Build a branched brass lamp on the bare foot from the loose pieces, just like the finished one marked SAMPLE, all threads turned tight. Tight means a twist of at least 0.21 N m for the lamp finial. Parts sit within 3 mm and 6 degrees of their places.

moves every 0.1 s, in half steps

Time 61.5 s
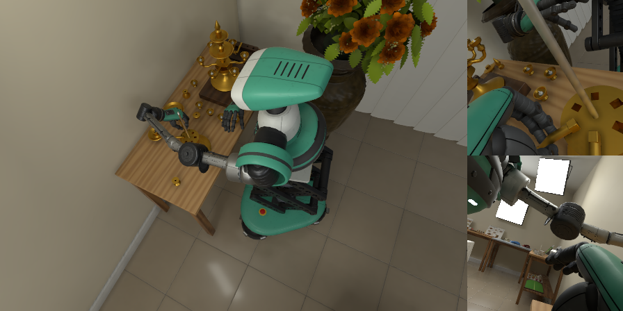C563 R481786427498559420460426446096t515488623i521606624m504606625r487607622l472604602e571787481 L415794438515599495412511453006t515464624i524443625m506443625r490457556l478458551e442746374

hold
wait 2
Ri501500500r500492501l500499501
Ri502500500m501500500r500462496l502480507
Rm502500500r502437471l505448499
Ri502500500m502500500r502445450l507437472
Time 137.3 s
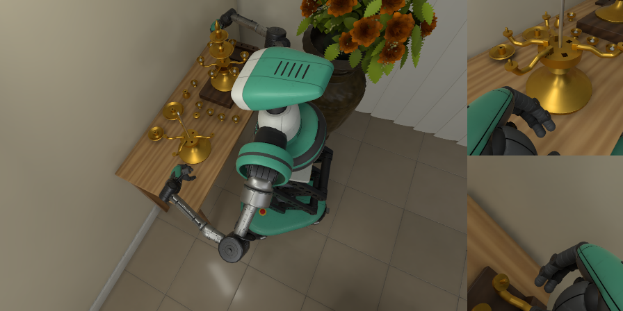C563 R455803602510598520410500543023t515528624i524566626m507566626r490540566l479540559e530747524 L428799378549584524554493416024t514473624i524434625m507434625r490460566l478460560e481764289

L500490521521450494500
L502492520520452496500
L503492518518456497500
L504496516515464498500
L502496513510474501500
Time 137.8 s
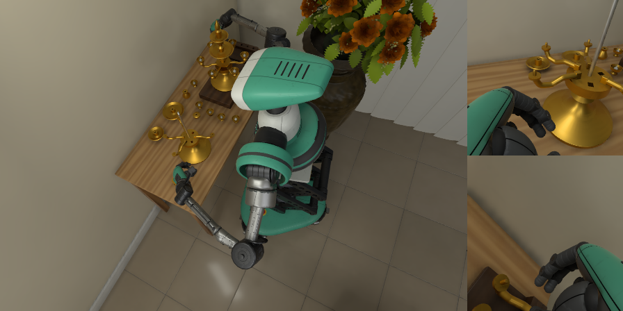C563 R455803602510598520410500543023t515528624i524566626m507566626r490540566l479540559e530747524 L428797384534574558585503447024t514473624i524434625m507434625r490460566l478460560e492762284

L502498507506484502500
L499498502502494501500
L500500500
hold
hold
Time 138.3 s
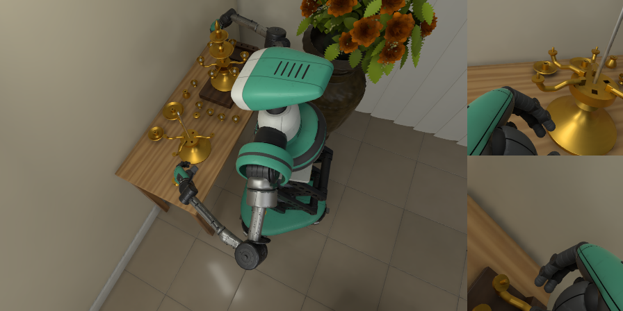C563 R455803602510597520410500543023t515528624i524566626m507566626r490540566l479540559e530747524 L428797385530573562588504453024t514473624i524434625m507434625r490460566l478460560e495763284

hold
hold
L500502500
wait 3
R504516501
R505534504501502498500e492506498
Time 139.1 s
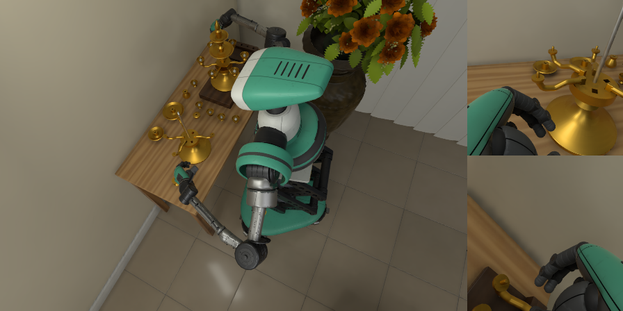C563 R455804602510597520410500543023t515528624i524566626m507566626r490540566l479540559e530747524 L428797385530573562588504453024t514473624i524434625m507434625r490460566l478460560e495763284

R505548504
R501544503500502500500
R503538499
R503528499
R502516501
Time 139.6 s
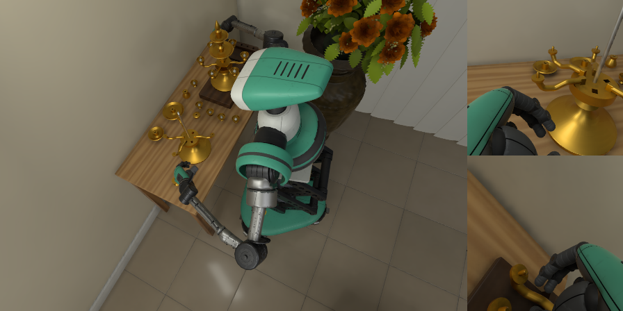C563 R456813602510597520410501544023t515528625i524566626m507566626r490540566l479540559e528750522 L428797385530573562588504453024t514473624i524434625m507434625r490460566l478460560e495763284

R498506499
hold
hold
hold
R502500501t500505500i500493500m500494500
hold
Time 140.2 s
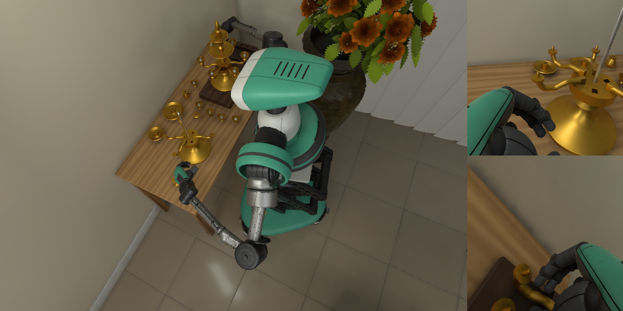C563 R455815602510597520410501544023t515528625i524566626m507566626r490540566l479540559e527751522 L428797385530573562588504453024t514473624i524434625m507434625r490460566l478460560e495763284

Rt500505500i500492500m500494500
Rt500505500i500492499m500494499
Rt500505500i500493500m500494500
Rt500500499i499497500m500494500
Rt500502499i499497499m500499500
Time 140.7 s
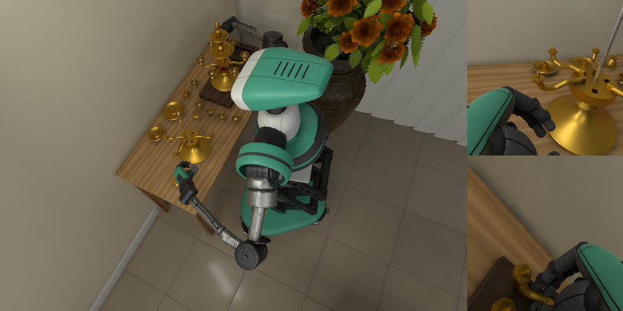C563 R455815602510597520410500544008t515533625i525557627m507557626r490540566l479540559e527751522 L428797385530573562588504453024t514473624i524434625m507434625r490460566l478460560e495763284

Rt501510497i498493497m499497498r500500499l500500499
Rt502519494i498491496m499494496r500500497l500500497
Rt503523492i498488495m499491495
R500496500r500500497
R500490500r500500497l501501498
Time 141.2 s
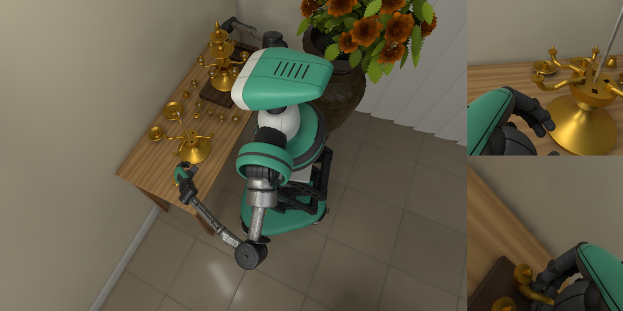C563 R456815602511597520410501544005t515535624i525555626m506555625r490540563l479540557e527751522 L428797385530573562588504453024t514473624i524434625m507434625r490460566l478460560e495763284

R500484500l501501498
R500478500t502521492i496489496r500500497l501501498
R498474499r500500497l500500498
R498468499
R498460499498496499500r500501497l500500498
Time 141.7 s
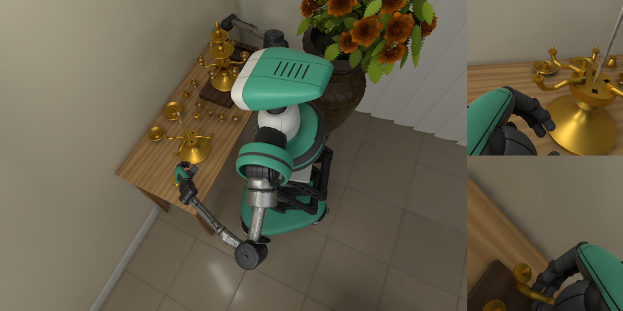C563 R455810602510597520410501544005t515535624i524555626m506556625r490540559l479540554e528749523 L428797385530573562588504453024t514473624i524434625m507434625r490460566l478460560e495763284

R494446500492492498500
R489428496489484495500
R483412493488476490500t503520493r499501499l500501499
R479398485491468487500
R476390476495462484500
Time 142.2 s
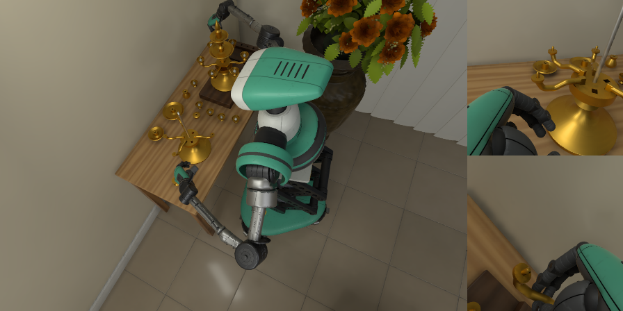C563 R453792601514598515405509529005t515535624i524555626m506556625r490542557l478541552e520742523 L428797385530573562588504453024t514473624i524434625m507434625r490460566l478460560e495763284

R477386466499456483500r500501499
R477386459503454482500
R477388453508454481500
R477390447512456483500
R477394440515456486500
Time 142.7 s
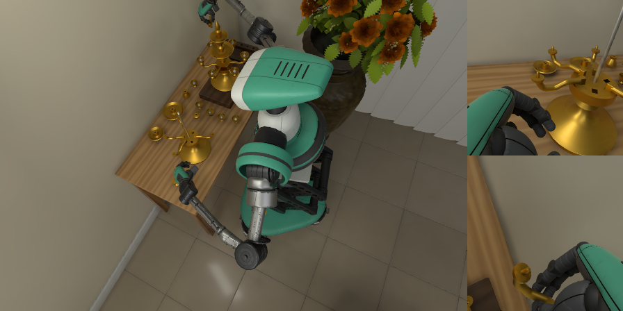C563 R447764591520595525403523493005t515535624i524556626m506556625r490542556l478542551e512731522 L428797385530573562588504452024t514473624i524434625m507434625r490460566l478460560e495763284

R478400435516456490500e513478504
R479406426517456493500
R481412419517456493500
R481418412516456495500
R481424406516456496500
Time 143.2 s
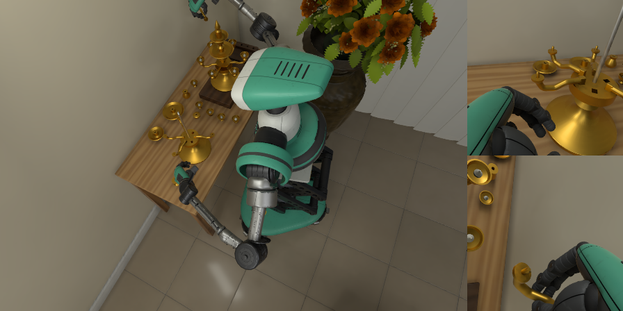C563 R442741573513588546414533461005t515535624i524556626m506556625r490542556l478542551e516727524 L428797385530573562588504452024t514473624i524434625m507434625r490460566l478460560e495763284

R483432399515456498500
R487442393515454500500
R491454388513454500500
R494466383511454499500e510498503
R497478380509454499500e510498503
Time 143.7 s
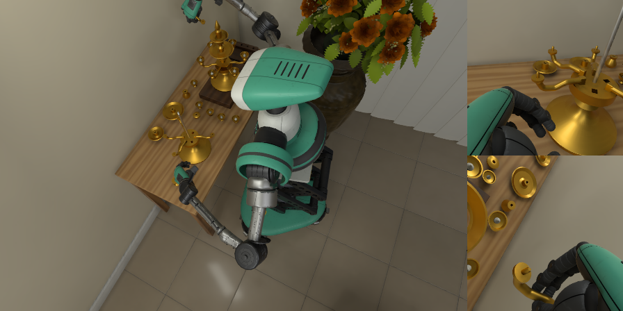C563 R438727547492581559434540436005t515535624i524556626m506556625r490542556l478542551e519727524 L428797385530573562588504452024t514473624i524434625m507434625r490460566l478460560e495763284

R502488379507454498500
R504500380504452499500
R508512381503452499500
R511522382501452496500
R513530385500452494500
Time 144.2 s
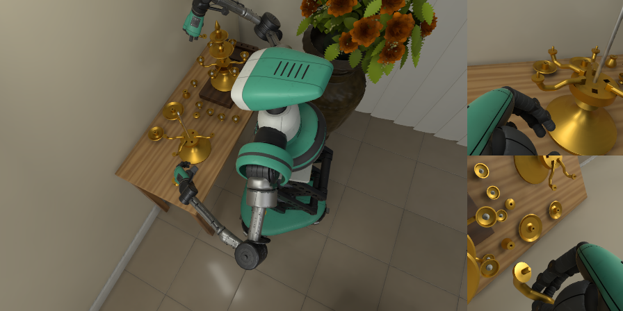C563 R439727518469577556465545418005t515536624i524556626m506556625r490542556l478542551e521729525 L428797385530573562588504452024t514473624i524434625m507434625r490460566l478460560e495763284

R513538385498452493500
R513546389499454491500
R513552391499454491500e490516497
R514556393499454491500
R513562397499454491500
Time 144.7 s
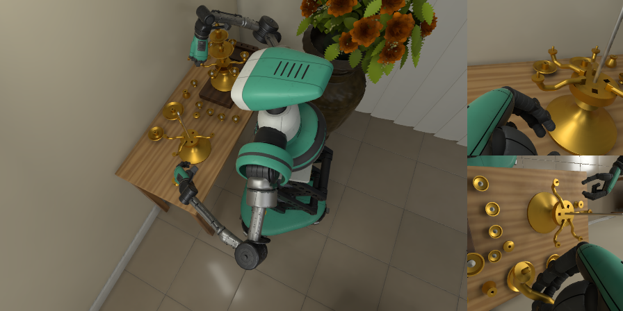C563 R441738490455579541503547412005t515536624i524556626m506556625r490542556l478542551e518733524 L428797385530573562588504452024t514473624i524434625m507434625r490460566l478460560e495763284

R510566399499456489500
R507572404499456489500
R504574407499458489500t502519493l500500499
R498576411500458487500
R493578414498460487500
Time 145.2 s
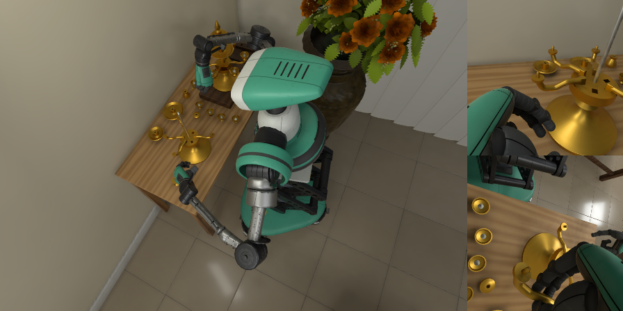C563 R442756466450584523539546420005t515536624i524556626m506556625r490542556l478542551e509741520 L428797385530573562588504453024t514473624i524434625m507434625r490460566l478460560e495763284

R486580418495460484500
R479580420492460479500
R471572424490460472500
R464560428487460467500
R461546436485464462500e423504432
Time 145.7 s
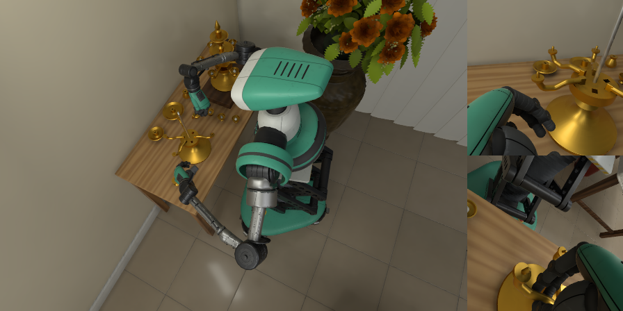C563 R438774447462592504569532435005t515536624i524556626m506556625r490542556l478542551e492750506 L428797385530573562588504453024t514473624i524434625m507434625r490460566l478460560e495763284

R463534449487472460500e429482438
R473526466490482464500e443470449
R484526483495492469500e460476460
R491522495498498479500e478484476
R498512499501500490500
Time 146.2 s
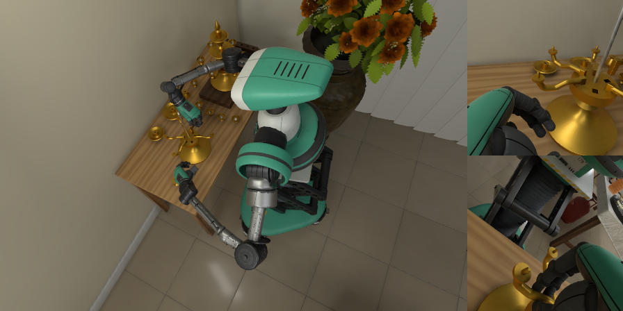C563 R432783437493599491585501447005t514536624i524556626m506556625r490542556l478542551e480746494 L427797385530573562588504452024t514473624i524434625m507434625r490460566l478460560e495763284

hold
hold
hold
R499504504499502497500
R496510505498504493500
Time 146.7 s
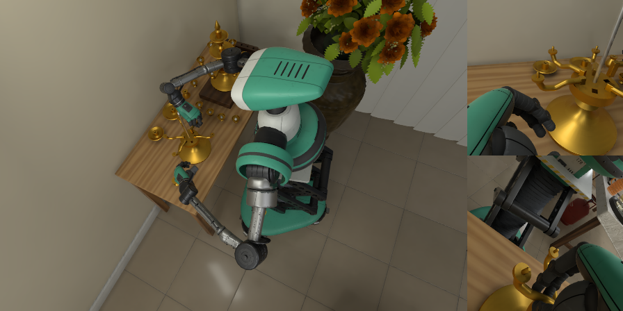C563 R432784437495600491585500447005t514536624i524556626m506556625r490542556l478542551e479746494 L428797385530573562588504453024t514473624i524434625m507434625r490460566l478460560e495763284

R496512505499504491500
R497510503498504493500
R499506502499502496500
hold
hold
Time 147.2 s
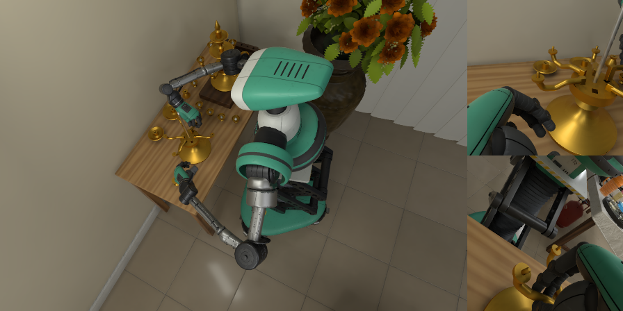C563 R431787438501600490583494445005t514535624i524556626m506556625r490542556l478542551e479747493 L428797385530573562588504453024t514473624i524434625m507434625r490460566l478460560e495763284

hold
R498500499
hold
R500504500
R502506501
R502508501
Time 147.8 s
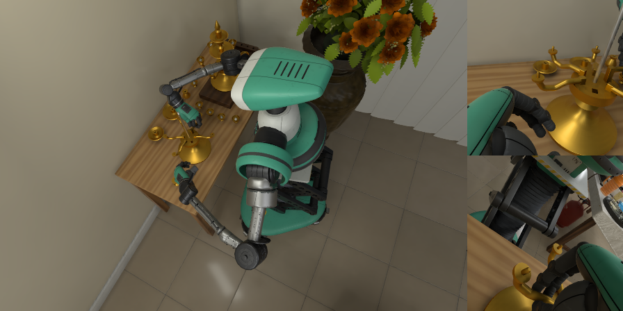C563 R431788438501600490583494445005t514535624i524556626m506556625r490542556l478542551e479747493 L428797385530573562588504453024t514473624i524434625m507434625r490460566l478460560e495763284

R500506500
hold
hold
hold
R503502499
R503504499
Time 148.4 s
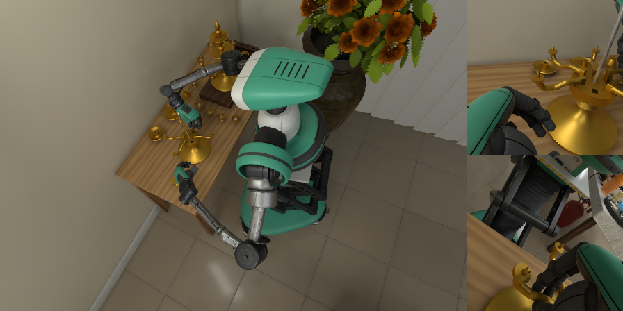C563 R431789438501600490583494445005t514536624i524556626m506556625r490542556l478542551e479748492 L428797385530573562588504453024t514473624i524434625m507434625r490460566l478460560e495763284

R502504501
R502502501
R500504500
R500504500
R500504500
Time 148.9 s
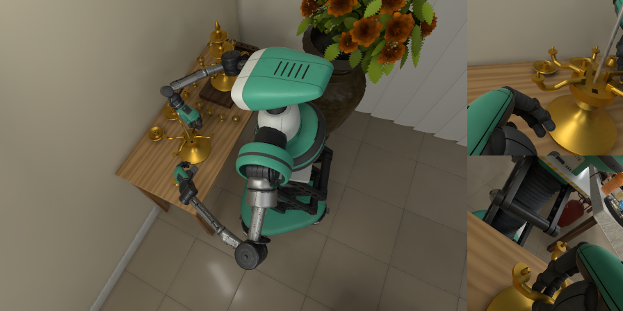C563 R431791438501600490583494445005t514536624i524556626m506556625r490542556l478542551e479748492 L428797385530573562588504453024t514473624i524434625m507434625r490460566l478460560e495763284

R500504500
hold
hold
hold
R500500500
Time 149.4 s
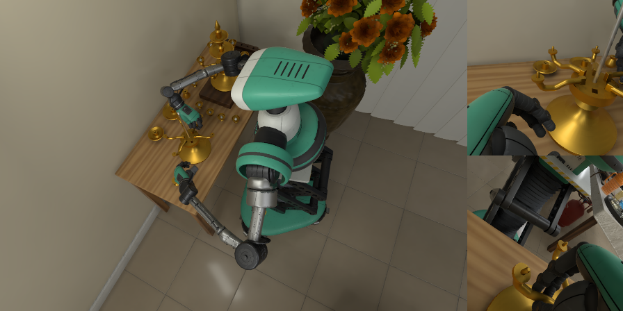C563 R431791438501600490583494445005t514536624i524556626m506556625r490542556l478542551e479749492 L428797385530573562588504453024t514473624i524434625m507434625r490460566l478460560e495763284

R502504501
R503506499
R503506499
R500504500
R500506500
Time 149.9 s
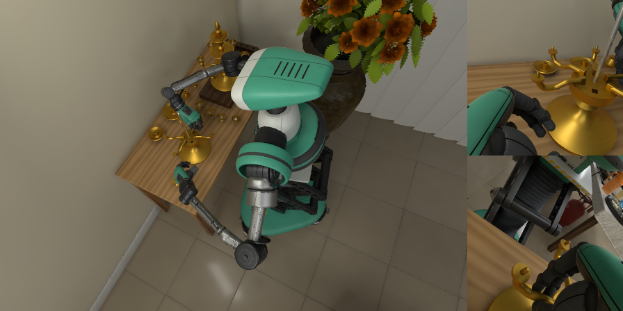C563 R431793438501600490583494445005t514536624i524556626m506556625r490542556l478542551e479749492 L428797385530573562588504453024t514473624i524434625m507434625r490460566l478460560e495763284

R500506500
R500504500
R500502500
hold
hold
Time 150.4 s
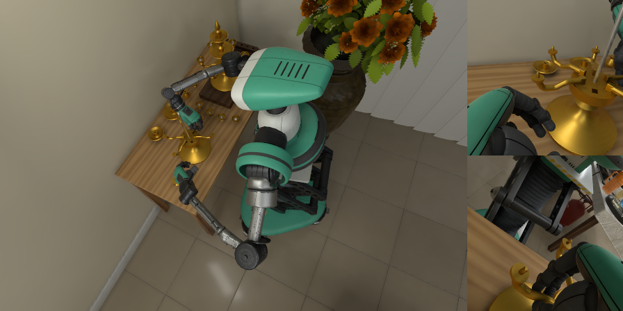C563 R431794438501600490583494445005t514536624i524556626m506555625r490542556l478542551e479750492 L428797385530573562588504453024t514473624i524434625m507434625r490460566l478460560e495763284

R500502500t501514496i498490497m499493497
Rt500505499i499497499m500498499
Rt500499500i500501500m500501500
R500498500t500499500i500502500m500502500
Rt501498500i500502500m500502500
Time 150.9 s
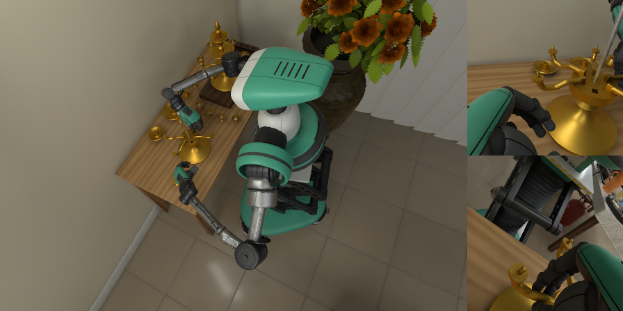C563 R431794438501600490583494445008t514534625i524557626m506557625r490542556l478542551e479750492 L428797385530573562588504453024t514473624i524434625m507434625r490460566l478460560e495763284

R500496500t500498500i500503500m500503500
Rt501494499i500507499m500506500r500499502l500499501
R500494500t500493499i500509499m500508500r500497503
R500486500t501496500i500507499r500498506l500499504
R500474500r500499504l501499504
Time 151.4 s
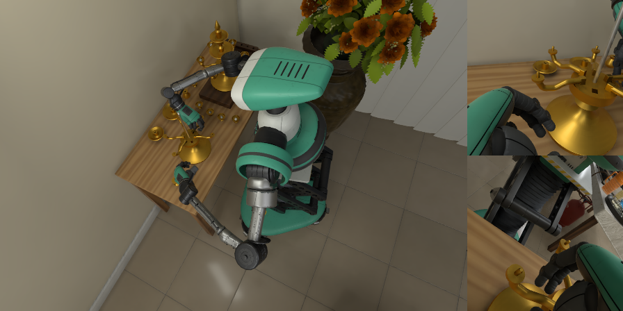C563 R431793438501600490583494445022t514527624i524566625m506565625r490540559l478541552e479749492 L428797385530573562588504453024t514473624i524434625m507434625r490460566l478460560e495763284

R502466501497502501500r500500503l501499506
R504462499496506505500r500500502e507484519
R512462502493514510500i500499500r500500502l500499504
R519462506489522515500r500500502l500500502
R527470515485532522500r500500502
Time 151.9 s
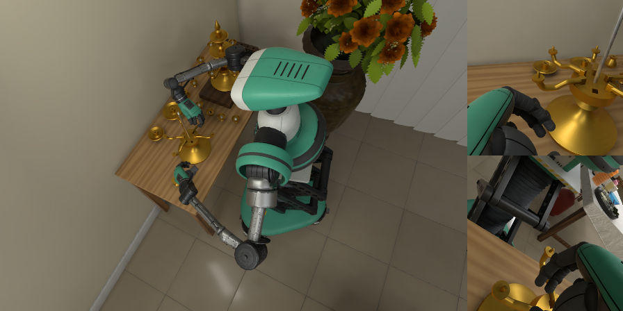C563 R433783438491598485577498436023t515528624i524566625m506566625r490540564l478539559e483747499 L427797385530572562588504452024t514473624i524434625m507434625r490460566l478460560e495763284

R530480524485538529500r500500502
R531488537486544531500r500500502
R528488544489546530500
R524476558496550528500
R516458570502550521500
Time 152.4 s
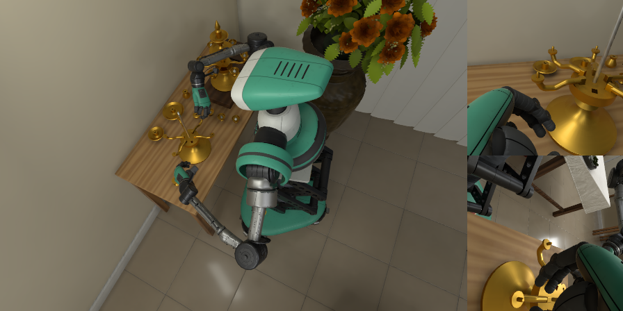C563 R439778450460591488545508411023t515528624i524566625m506566625r490540566l478539559e509747518 L428797385530572562588504452024t514473624i524434625m507434625r490460566l478460560e495763284

R507438578507546513500e578450539
R498426581510542503500
R493420584511538497500
R490422585510536495500 L500500500
R487422588509536492500
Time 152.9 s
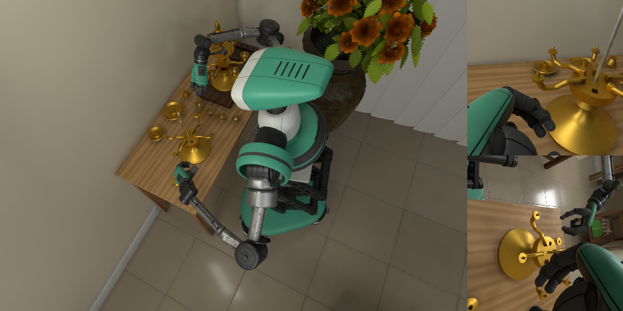C563 R438759471458590510512516402023t515528624i524566625m506566625r490540566l478539559e522737524 L428797385530572562588504453024t514473624i524434625m507434625r490460566l478460560e495763284

R487426590509536492500
R488428593507536492500
R492434594505538491500
R493438598503540490500
R495444603502542488500
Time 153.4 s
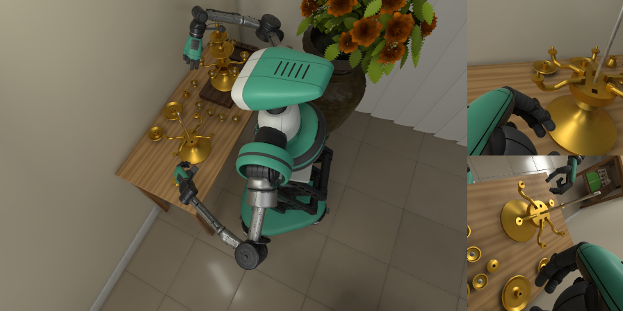C563 R436742496471593525481520404023t515528624i524566625m506566625r490540566l478539559e522731525 L428797385530573562588504453024t514473624i524434625m507434625r490460566l478460560e495763284

R497452606500544487500
R499460611497546489500e500480500
R502472614495548488500e500480500
R508482617493550487500e500482500
R510496616493550487500
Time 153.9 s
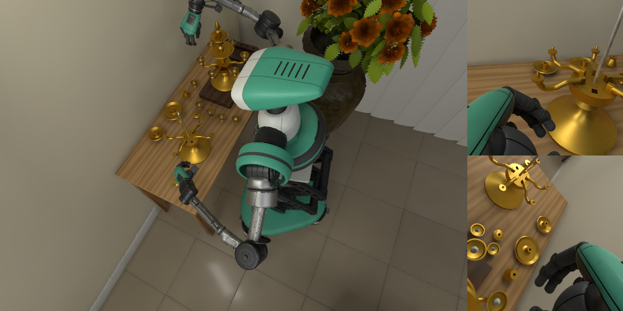C563 R438734524493596527446519418023t515528624i524566625m506566625r490540566l478539559e521726525 L428797385530573562588504453024t514473624i524434625m507434625r490460566l478460560e495763284

R511508619491550489500
R512524617490548491500
R513534615490548491500
R514546609492548491500
R516556605494548492500
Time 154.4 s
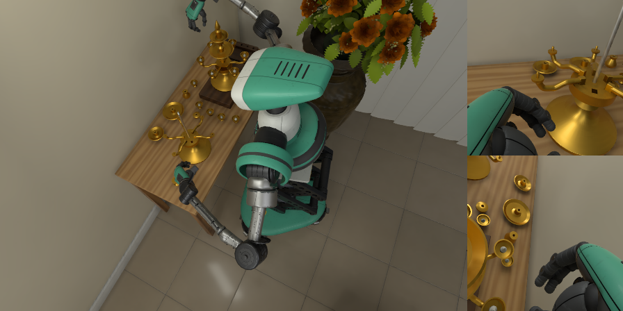C563 R442742552511598517418518446023t515528624i524566625m506566625r490540566l478539559e519725524 L428797385530573562588504453024t514473624i524434625m507434625r490460566l478460560e495763284

R517566600498548493500
R519574594500548494500
R523580589502548494500
R524584585504548495500
R525588581506550495500
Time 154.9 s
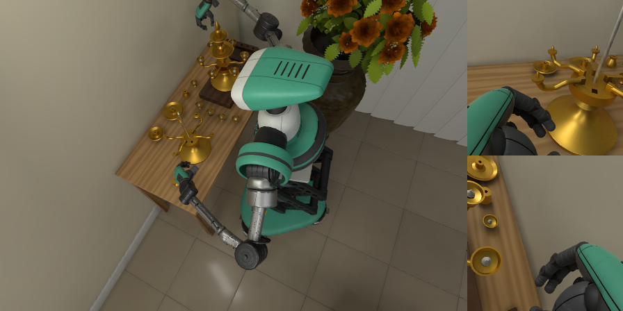C563 R447758573520597509405522479023t515528624i524566625m506566625r490540566l478539559e519728524 L428797385530573562588504453024t514473624i524434625m507434625r490460566l478460560e495763284

R527592575508550496500e516516503
R528594572512550495500
R531594568514548496500
R531600562514546496500
R531602556514542496500
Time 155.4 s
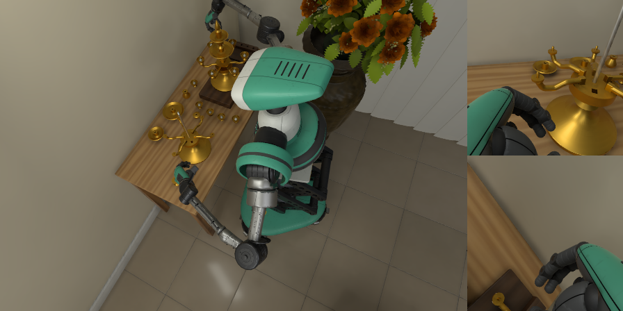C563 R455781590527596506406525523023t515528624i524566625m506566625r490540566l478539559e522733525 L428797385530573562588504453024t514473624i524434625m507434625r490460566l478460560e495763284

R528598544514536496500
R525590533514528496500
R523576522513520498500
R517560514511512499500
R510534507506506500500
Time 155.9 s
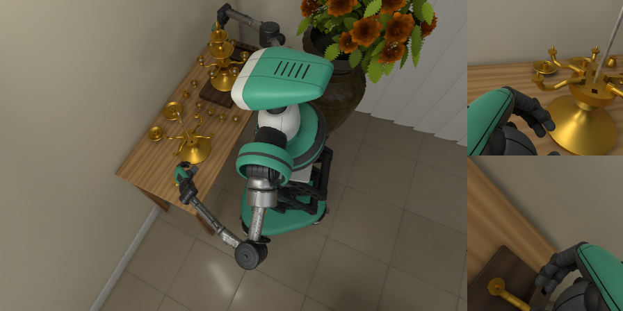C563 R461803599532594509415524547023t515528624i524566625m506566625r490540566l478539559e523740524 L428797385530573562588504453024t514473624i524434625m507434625r490460566l478460560e495763284

hold
hold
hold
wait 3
R498500499
hold
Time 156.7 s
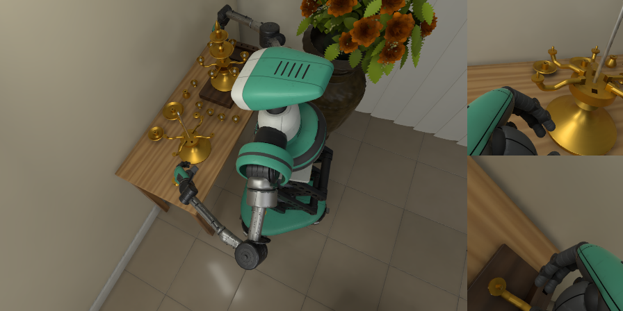C563 R461803599532594509415524547023t515528624i524566625m506566625r490540566l478539559e523740524 L428797385530573562588504453024t514473624i524434625m507434625r490460566l478460560e495763284

hold
R500500500
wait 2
R506516500500502500500
R511534497
R516546496500502500500
R514544496
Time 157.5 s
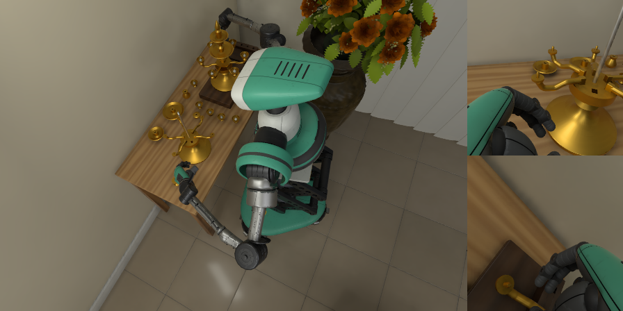C563 R463809598532594509416524548023t515528624i524566625m506566625r490540566l478539559e524742524 L428797385530573562588504453024t514473624i524434625m507434625r490460566l478460560e495763284

R511538497
R508530496
R505516497
hold
hold
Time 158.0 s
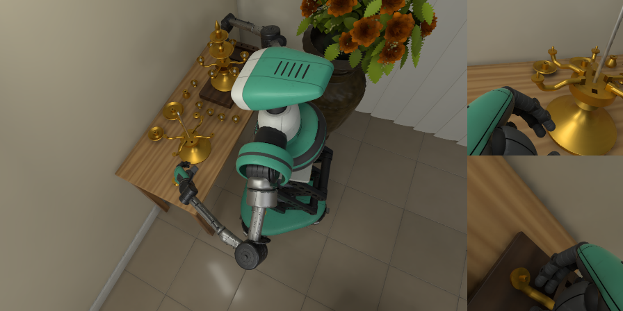C563 R465815598532594509416524548023t515528624i524566625m506566625r490540566l478539559e525744524 L428797385530573562588504453024t514473624i524434625m507434625r490460566l478460560e495763284

R500500500
hold
Rt500505500i500496500m500496500
hold
Rt500505500i500496500m500496500
Rt500504500i500495500m500496500
Rt500504500m500496500
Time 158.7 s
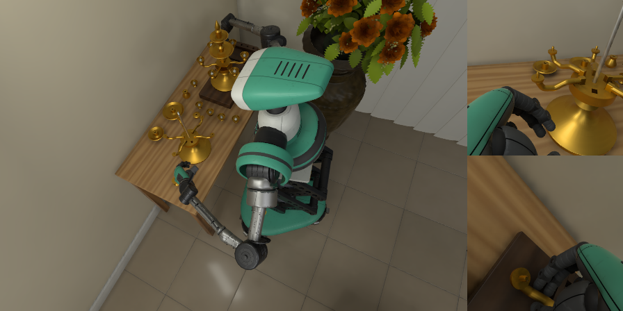C563 R465815598532594509416524548012t515533625i524560625m506560625r490540566l478539559e525744523 L428797385530573562588504453024t514473624i524434625m507434625r490460566l478460560e495763284

Rt500504500i500495500m500496500
Rt500499500i500495500m500496500
Ri499500500m500496501
Rt500503499i499498499m501500500
Rt501512497i499496499m500498499r500500499
